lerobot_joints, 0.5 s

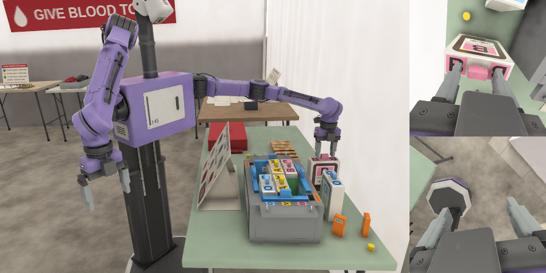R joints 157 -14 -37 124 48 -58 -39, 374 -406 323, 0 0 -100, 0 -100 0, 94. L joints 81 50 90 49 -60 -98 -19, 607 481 187, 0 0 -100, -74 -67 0, 54. Torso joints 781. Base. Camera 1016 -671 724, -66 66 -36, 72 69 -5
{"right_j1.pos": 157.0, "right_j2.pos": -13.7, "right_j3.pos": -37.2, "right_j4.pos": 124.0, "right_j5.pos": 48.1, "right_j6.pos": -57.9, "right_j7.pos": -39.1, "right_grip.pos": 100, "left_j1.pos": 81.3, "left_j2.pos": 49.9, "left_j3.pos": 90.5, "left_j4.pos": 49.5, "left_j5.pos": -60.3, "left_j6.pos": -98.1, "left_j7.pos": -18.6, "left_grip.pos": 57, "t1.pos": 780.6, "forward.pos": 0.0, "left.pos": 0.0, "turn_left.pos": 0.0}

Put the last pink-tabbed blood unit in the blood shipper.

{"right_j1.pos": 157.2, "right_j2.pos": -13.9, "right_j3.pos": -37.2, "right_j4.pos": 124.0, "right_j5.pos": 48.1, "right_j6.pos": -58.2, "right_j7.pos": -38.9, "right_grip.pos": 100, "left_j1.pos": 79.7, "left_j2.pos": 50.2, "left_j3.pos": 92.0, "left_j4.pos": 49.9, "left_j5.pos": -62.1, "left_j6.pos": -96.8, "left_j7.pos": -18.8, "left_grip.pos": 15, "t1.pos": 779.3, "forward.pos": 0.0, "left.pos": 0.0, "turn_left.pos": 0.0}
